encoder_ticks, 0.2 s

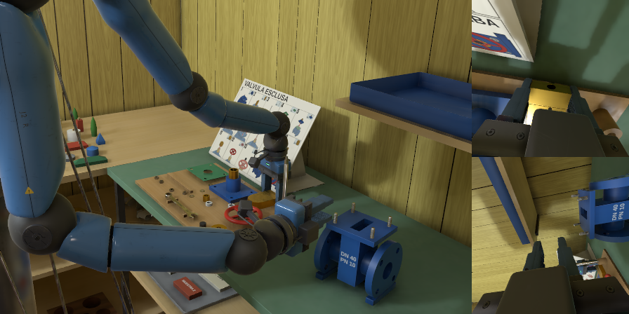R joints -9 -6 89 99 -38 -11, 539 -2 1026, 68 73 0, 0 0 -100, 25. L joints 37 29 43 0 -71 -3, 478 514 804, 0 0 -100, 55 -83 0, 58. Torso joints 800. Base. Camera 373 -938 1497, 0 93 -37, 100 1 2
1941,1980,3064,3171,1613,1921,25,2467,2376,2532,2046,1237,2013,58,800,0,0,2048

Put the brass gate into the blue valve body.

1942,1980,3065,3171,1613,1921,25,2466,2372,2542,2047,1231,2014,51,800,0,0,2048
